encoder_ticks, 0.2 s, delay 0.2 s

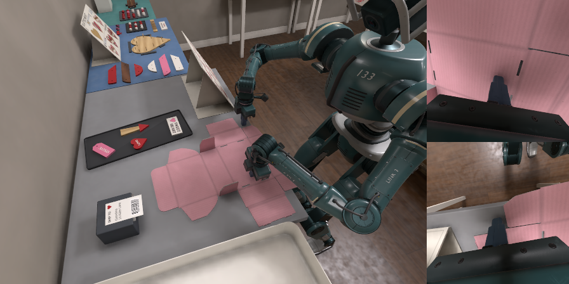R joints 51 55 -64 121 67 -98 55, 371 -233 15, 0 -5 -100, -8 99 -5, 0. L joints 51 26 -59 100 64 -91 62, 441 50 16, 1 -27 -96, -2 96 -27, 0. Torso joints 366. Base. Camera 695 557 756, -15 -69 -71, -96 27 -5
2628,2669,1320,3419,2806,938,2673,0,2630,2347,1372,3190,2777,1012,2755,0,366,0,0,2048

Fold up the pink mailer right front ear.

2619,2665,1314,3412,2793,949,2672,0,2628,2345,1370,3183,2774,1015,2751,0,366,0,0,2048
